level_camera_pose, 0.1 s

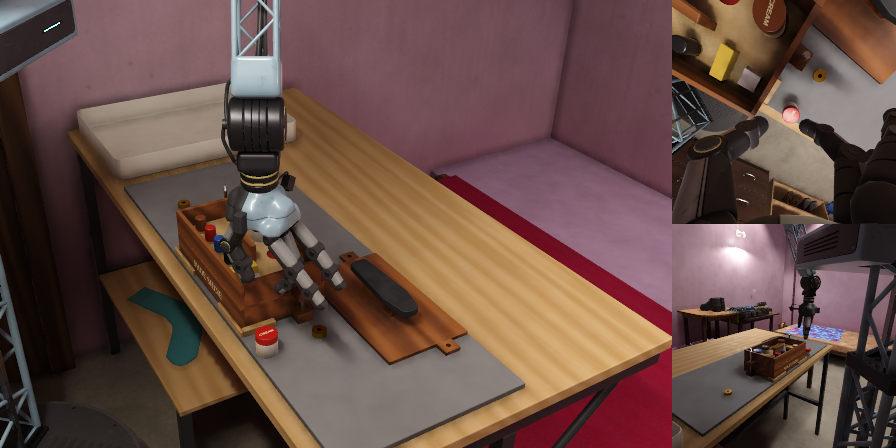R -108 743 1083, 1 100 1, 88 0 -48, 41, tips 0 -34 175, 30 124 157, 0 31 178, -30 125 157. Camera 891, 1 51 86, 100 -2 0
R473686521501600501588500452041t500500500i500500500m500500500r500500500

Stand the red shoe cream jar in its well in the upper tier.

R474691515500600501589500454042
